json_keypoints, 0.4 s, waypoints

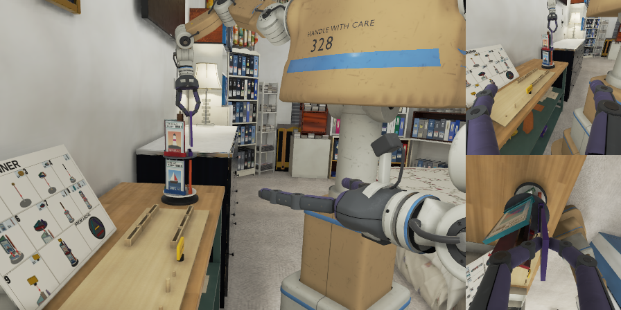R 61 -696 1147, 3 19 -98, -88 47 6, 1, tips 0 -7 145, 0 10 146. L 382 135 1091, -26 -96 -7, -97 26 2, 126, tips 0 75 146, 0 -74 147. Base. Camera 769 410 1223, -64 -75 -18, -76 64 3
{"right": {"points": [57.7, -718.4, 1264.6, 70.3, -700.6, 1146.1, 52.0, -690.8, 1147.4], "thumb": [0.0, -7.0, 145.0], "index": [0.0, 10.4, 145.6]}, "left": {"points": [413.0, 250.7, 1099.7, 311.1, 154.3, 1092.3, 452.1, 116.1, 1090.1], "thumb": [0.0, 74.6, 146.0], "index": [0.0, -74.1, 146.5]}, "base": [0.0, 0.0, 0.000]}

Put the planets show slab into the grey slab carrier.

{"right": {"points": [56.9, -717.1, 1255.6, 69.9, -699.7, 1137.2, 52.3, -690.2, 1138.3], "thumb": [0.0, 22.5, 125.1], "index": [0.0, -32.3, 113.4]}, "left": {"points": [413.0, 250.6, 1099.4, 311.0, 154.2, 1092.0, 452.0, 116.0, 1089.9]}, "base": [-0.2, 0.1, -0.001]}
